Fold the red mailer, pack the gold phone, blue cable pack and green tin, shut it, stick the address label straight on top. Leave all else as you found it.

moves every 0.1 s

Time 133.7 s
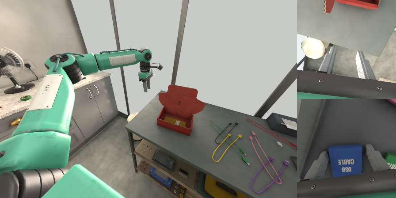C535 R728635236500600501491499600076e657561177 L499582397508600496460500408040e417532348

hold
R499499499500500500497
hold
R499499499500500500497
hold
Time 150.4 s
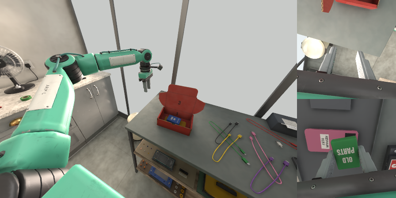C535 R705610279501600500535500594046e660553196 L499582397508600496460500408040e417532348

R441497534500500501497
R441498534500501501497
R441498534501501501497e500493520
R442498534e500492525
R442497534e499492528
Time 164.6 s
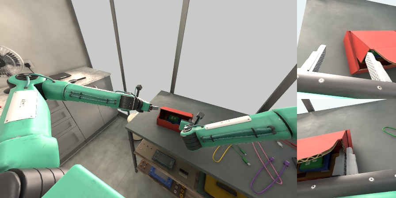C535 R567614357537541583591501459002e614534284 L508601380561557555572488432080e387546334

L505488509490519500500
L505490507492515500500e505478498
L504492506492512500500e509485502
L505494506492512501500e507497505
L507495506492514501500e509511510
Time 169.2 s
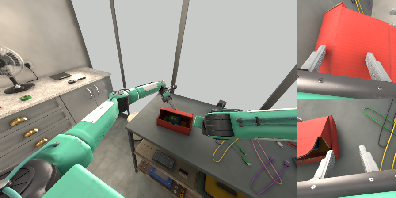C535 R572600336526576559592500460050e630519262 L549614384546550426471430435081e462577355

R480486494476500511500
R474487498476501511500
R468489502476500511500
R465491505476500511500
R465491506476500510500
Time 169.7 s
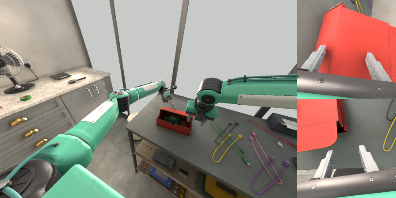C535 R558594337509597521592500460050e623518269 L549614384546550426471430435080e462577355

R463492509476500511500
R460493515477500511500e466522538
R458496522477500511500e456526542
R457498527478500510500e448530543
R468500522484500508500
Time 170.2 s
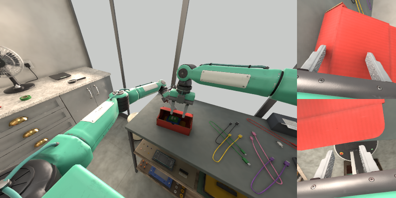C535 R537591346490597478592500460050e603529288 L549614384546550426471430435080e462577355

R485500510493500504500
R499499500
hold
hold
hold
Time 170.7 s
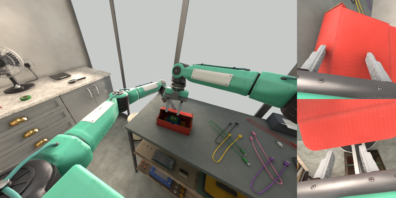C535 R533591349487595472592501460050e598532292 L549614384546550426471430435080e462577355

R501509503
R502518504 L500499497500500500500
R501521501 L501499498498500501500
R501522499 L501499498496500502500
R501525497 L501498497494501502500
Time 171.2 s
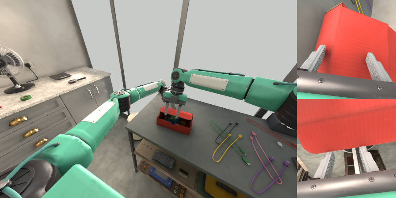C535 R532598349487595471592500460050e598537293 L549614385546549426473429436082e464577355

R500525497501500499500e501510502 L501498496494501502500
R501524498e499509503
R501521499
R501513500
R501505500 L500499496
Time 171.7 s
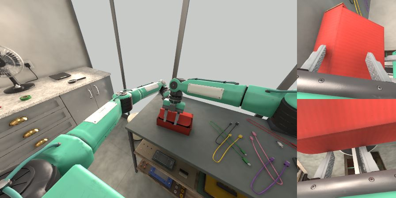C535 R532609348487595471592500460050e599541294 L549613385545546424473425439081e467577354

hold
hold
R503507503502500499500 L500499496500500500500
R505514507504500498500 L500499496501500499500
R506516511507500497500 L500500495502501499500
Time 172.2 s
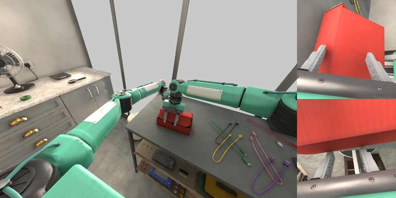C535 R533612349489596473592500460050e599542294 L549614385545547424473426438081e466577354

R507512512509500496500 L500500495502501499500
R508508514511500495500 L500500495503500499500
R508505515513500495500 L500500495503500499500
R507503514514500494500e499490498
R506502510513500494500e499488497
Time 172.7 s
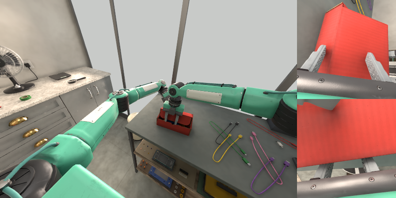C535 R536617357497600492592500460050e599540294 L549614384546550427472430434081e462577355

R504500506509500496500e499493499 Le506498499
Re500500500
hold
hold
R500500498502500500500 L500500497504501498500
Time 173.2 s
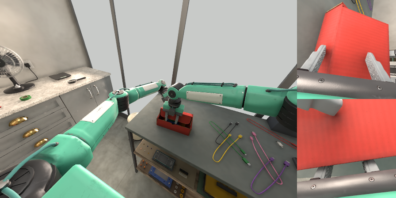C535 R537617358500600500592500460050e599538293 L549614384546550427472430435081e462576355

R500500498504500499500 L500501497507501496500
R500500498504500498500 L499502496509500496500
R500499498504500498500 L499504496510500496500
R500498498504500498500 L499505495510500496500
R500498497503500499500 L499504495510500495500
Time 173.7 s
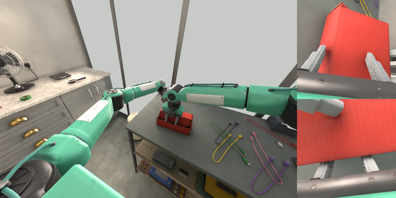C535 R536618358503600507592500460050e599535292 L549615383549557434467442425081e454575356

R500499496 L499503496511500495500
R500498496501500499500 L499504497511500495500e485497501
R499495494503500498500 L499504497511500496500
R497490492506500498500e498485496 L499504497511500496500
R495482487508500497500 L499504497513501495500
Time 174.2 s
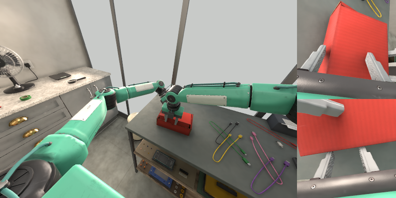C535 R535616355505599512592500460050e599531291 L549617382554564445463459416081e444574356

R493475483510500495500 L499504497515500493500
R493470483513500494500 L499504497517500492500
R494470486513500494500 L499504497517500492500
R497481491509500497500 L500502498512500495500
R499493496
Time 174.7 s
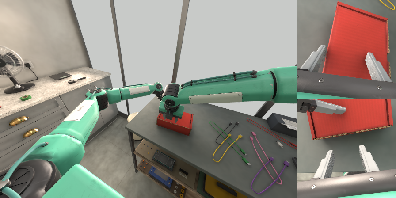C535 R533603349513594531592500460050e598516285 L548618381562569462460486410081e434575356

R501500500500500500500
R501500500
R504499498500499499494 L500501499
R523497495500497495500e510494492 L500495499
R545495492501495492500e521490483 L501487499
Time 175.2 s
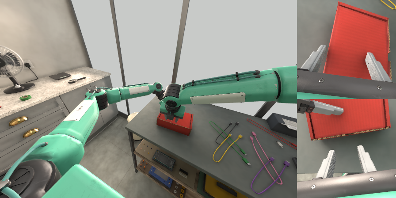C535 R536603348516594532592498462044e600515284 L548618381562569462460486409080e434574355

R557494490501493490500e528490478 L500482499
R558494488501493489500e529492477 L497483500502500501460
R557494489501493489500e527493477 L494487502503500503460
R556494490501493489500e526493476 L492492503503501505460
R556494490500493489500e526494475 L492495503504501505460
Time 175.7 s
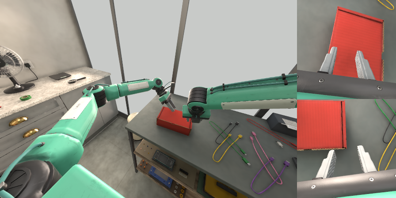C535 R566600344528589537594481473044e614510271 L546611382559572464460488409030e433569356

R557494489500493489500e525496474 L493496503504500505470
R557494489501494489500e525497473 L491496503504500505500
R557493490501494489500e530506472 L491495503504501506500
R556494490501493489500e536516471 L491496503504501506500
R557495490501493489500e540525469 L491496503504500505500
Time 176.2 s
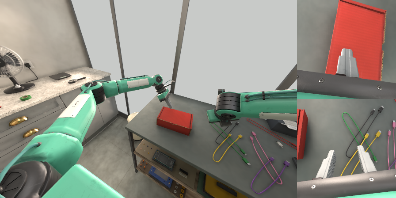C535 R595597339540582542592463485044e630511255 L541609385551580469460490409000e432564356

R557495491501493489500e539529468 L491496503503500505500
R556496492501493489500e534527467 L491496503504500505500
R556497493500493488500e530527468 L491496503504501506500
R556498494500491488500e528529466 L490496503504501506500
R556500495500490487500e526533466 L490496504504500505500
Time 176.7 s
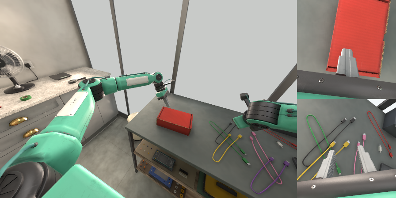C535 R625596336548572549584445497044e648525237 L536608387543587474460492408000e431559356

R556501496500489486500e522530466 L490496503504500505500
R556502498500489486500e518530469 L490496503504501505500
R556503499499489486500e514525471 L490495503503501505500
R555504499499489487500e512525471 L490496504503500506500
R554503499500489487500e510524472 L490496504504500506500
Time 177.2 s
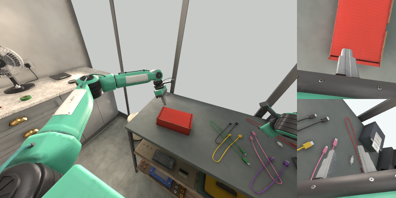C535 R654598336553560559567427514044e657539220 L531606389534592480461494408000e430555355

R555503498500489486500 L490495503504500505500
R554503498499488486500 L489496503504501505500
R553502499499488487500 L489496504504501505500e504490500
R554503499499489487500e503516487 L490496504504500505500
R554503499500489486500 L490496504504500505500
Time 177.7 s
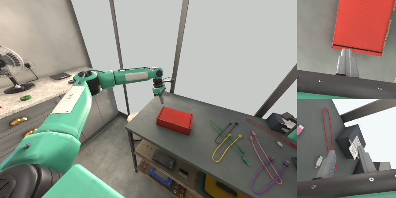C535 R683600337553548570544414526044e660548208 L526605391525596486460497408000e430550355

R553504499500489486500 L490495504504500506500
R549506500501489486500 L489495504503501506500
R543510502503490487500 L490496504503501505500
R528517504507494488500e502532505 L490496503503500504500
R513522505511498490500e501542506 L491496503504500504500e501498500
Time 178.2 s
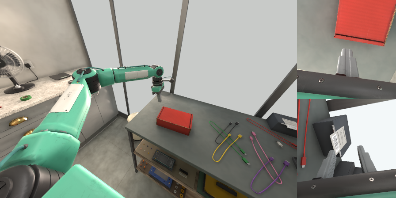C535 R707605338550532581517405527044e661558207 L521603394516598492460499408000e430547355

R503519504511500494500 L493497502503500504500e504495500
R500508501506500497500
hold
hold
L498499500
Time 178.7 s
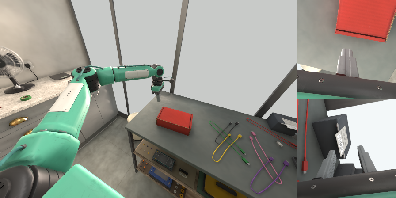C535 R709610339551521583511402518044e661568207 L520602394512599495460500408000e430546354

hold
hold
R497497500 L498499500
hold
hold
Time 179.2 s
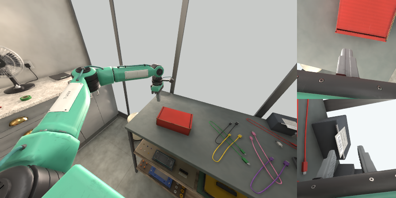C535 R708610339551521583511402518044e661568207 L519602395512599495460500408000e430546354

L499500499
hold
R500500500501500500492
R503509505505500497500
R506517510508500495500
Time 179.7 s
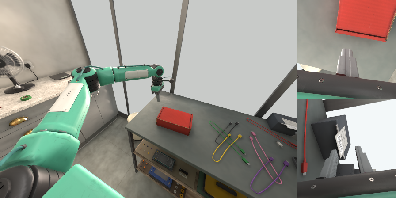C535 R709611340551518584510402515036e661571208 L520602394512599495460500408000e430546354

R509518514506500496500
R510510516504500498500
R509503517
R508501516
R505499510500500499500
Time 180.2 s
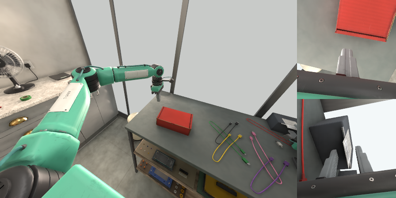C535 R714617349552511585506401509036e658581217 L519602394512599495460500408000e430546354

hold
hold
R499498499500500500464
hold
hold
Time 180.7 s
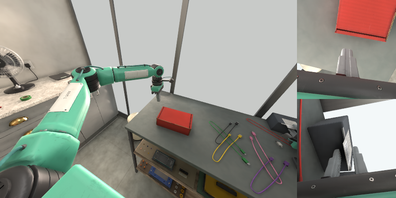C535 R715617350552511585506401509013e658582219 L519602394512599495460500408000e430546354

hold
hold
hold
R499495501498500501500
R500489501496500502500
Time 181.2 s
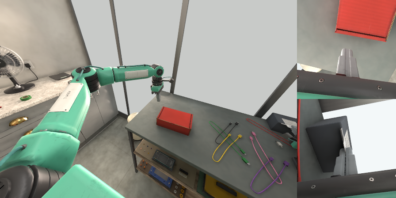C535 R715617350552511585506401509000e658581219 L520602395512599495460500408000e430546354

R501482503495500503500
R501480504494500503500e502468509
R500477503494500503500
R496475500495500503500
R481479500496499503500
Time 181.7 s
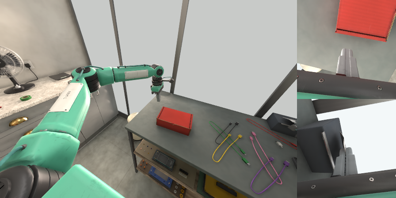C535 R715607351551522583511402518000e660565220 L519603394512599495460500408000e430546354

R464485501
R451491504
R446496505500499500500e499489501
R444497506
R443497506500498500500
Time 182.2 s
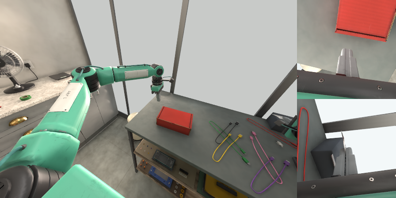C535 R691602353549524584513403521000e660556219 L519602394512599494460500408000e430545354

R443497506
R444498505
R444498506500498500500e497497517
R444498506e496494520
R444497506
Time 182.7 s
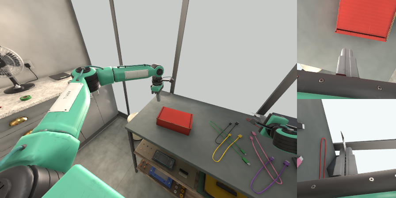C535 R662602355547525585512403521000e659555224 L520602394512599495460500408000e430546354

R443498505500499500500
R443498505500498500500
R444498505e491499530
R444498506501498500500e489498533
R443498506e488500534
